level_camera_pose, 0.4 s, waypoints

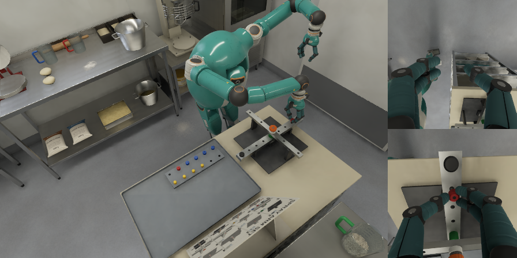R 430 996 864, 3 100 -7, 56 -7 -83, 9, tips 0 -13 145, 12 13 146, -12 14 146. L 580 878 1235, 0 100 -1, 54 -1 -84, 40, tips 0 29 146, 12 -29 146, -12 -28 146. Base. Camera 1099, -8 76 64, 99 10 0
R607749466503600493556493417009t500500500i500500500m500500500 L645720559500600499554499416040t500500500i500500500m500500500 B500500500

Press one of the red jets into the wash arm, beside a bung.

R608752467502600492556492417000t500513494i500489496m500491496 Lm500499501
